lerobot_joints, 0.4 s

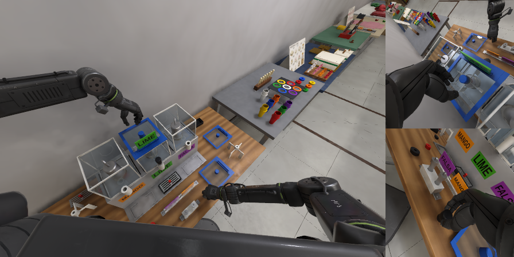R joints 40 34 -113 85 6 -10 36, 286 -72 33, 0 0 -100, 25 97 0, 20, tips 13 22 105, 20 54 105, 5 54 105, -8 34 49, -18 33 45. L joints 115 67 -123 110 102 -59 -19, 461 284 434, -16 24 -96, -54 79 29, 21, tips 12 -22 105, 17 -56 105, 3 -56 105, -10 -56 102, -23 -58 92. Torso joints 909. Base. Head 5 52. Camera 129 7 846, 62 5 -79, 8 -100 0
{"right_j1.pos": 39.9, "right_j2.pos": 33.9, "right_j3.pos": -113.0, "right_j4.pos": 85.2, "right_j5.pos": 6.2, "right_j6.pos": -10.4, "right_j7.pos": 36.4, "right_grip.pos": 25, "right_thumb_x.pos": 12.9, "right_thumb_y.pos": 21.6, "right_thumb_z.pos": 104.5, "right_index_x.pos": 19.7, "right_index_y.pos": 54.1, "right_index_z.pos": 105.1, "right_middle_x.pos": 5.5, "right_middle_y.pos": 54.4, "right_middle_z.pos": 105.5, "right_ring_x.pos": -8.0, "right_ring_y.pos": 33.9, "right_ring_z.pos": 49.1, "right_little_x.pos": -17.8, "right_little_y.pos": 33.1, "right_little_z.pos": 44.6, "left_j1.pos": 115.5, "left_j2.pos": 66.9, "left_j3.pos": -123.1, "left_j4.pos": 109.8, "left_j5.pos": 102.3, "left_j6.pos": -58.8, "left_j7.pos": -19.0, "left_grip.pos": 26, "left_thumb_x.pos": 12.3, "left_thumb_y.pos": -22.1, "left_thumb_z.pos": 104.8, "left_index_x.pos": 17.5, "left_index_y.pos": -56.4, "left_index_z.pos": 105.2, "left_middle_x.pos": 3.0, "left_middle_y.pos": -55.8, "left_middle_z.pos": 105.3, "left_ring_x.pos": -10.2, "left_ring_y.pos": -56.3, "left_ring_z.pos": 102.1, "left_little_x.pos": -22.8, "left_little_y.pos": -57.9, "left_little_z.pos": 92.1, "t1.pos": 908.9, "forward.pos": 0.0, "left.pos": 0.0, "turn_left.pos": 0.0, "pan.pos": 4.5, "tilt.pos": 51.8}

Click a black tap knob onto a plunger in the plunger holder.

{"right_j1.pos": 43.8, "right_j2.pos": 35.5, "right_j3.pos": -114.3, "right_j4.pos": 100.0, "right_j5.pos": 6.6, "right_j6.pos": -22.6, "right_j7.pos": 38.4, "right_grip.pos": 7, "right_thumb_x.pos": 14.0, "right_thumb_y.pos": 35.7, "right_thumb_z.pos": 100.5, "right_index_x.pos": 18.8, "right_index_y.pos": 48.8, "right_index_z.pos": 103.6, "right_middle_x.pos": 5.3, "right_middle_y.pos": 48.0, "right_middle_z.pos": 103.3, "right_ring_x.pos": -9.0, "right_ring_y.pos": 35.6, "right_ring_z.pos": 47.3, "right_little_x.pos": -17.7, "right_little_y.pos": 33.6, "right_little_z.pos": 43.4, "left_j1.pos": 115.4, "left_j2.pos": 66.9, "left_j3.pos": -123.1, "left_j4.pos": 109.8, "left_j5.pos": 102.2, "left_j6.pos": -58.7, "left_j7.pos": -19.0, "left_grip.pos": 26, "left_thumb_x.pos": 12.2, "left_thumb_y.pos": -22.2, "left_thumb_z.pos": 104.8, "left_index_x.pos": 17.6, "left_index_y.pos": -57.2, "left_index_z.pos": 105.3, "left_middle_x.pos": 3.0, "left_middle_y.pos": -55.7, "left_middle_z.pos": 105.3, "left_ring_x.pos": -10.2, "left_ring_y.pos": -56.1, "left_ring_z.pos": 101.9, "left_little_x.pos": -22.7, "left_little_y.pos": -58.1, "left_little_z.pos": 92.2, "t1.pos": 909.8, "forward.pos": 0.0, "left.pos": -0.1, "turn_left.pos": 0.0, "pan.pos": 4.5, "tilt.pos": 51.8}
